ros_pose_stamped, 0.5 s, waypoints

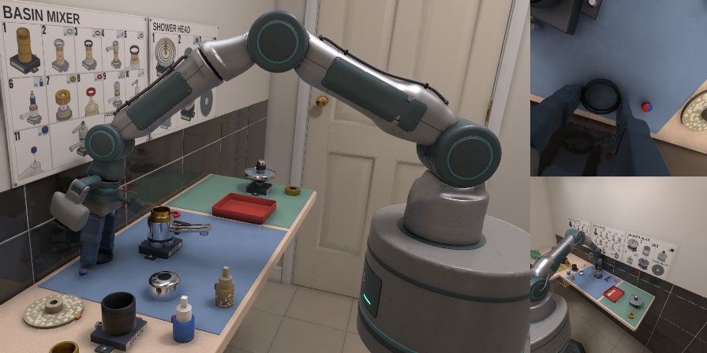R 756 42 18, 17 10 -98, 9 99 12, 55. Base. Camera 396 845 472, 1 -95 -30, -100 -3 7
pose: {position: {x: 0.7561, y: 0.0417, z: 0.0181}, orientation: {x: 0.052, y: 0.994, z: 0.057, w: 0.084}}
gripper: {position: 0.0554}
base: {forward: 0.0000, left: 0.0000, turn_left: 0.000}

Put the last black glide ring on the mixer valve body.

pose: {position: {x: 0.6660, y: -0.0077, z: 0.1475}, orientation: {x: 0.052, y: 0.993, z: 0.054, w: 0.086}}
gripper: {position: 0.0509}
base: {forward: 0.0001, left: 0.0000, turn_left: 0.000}
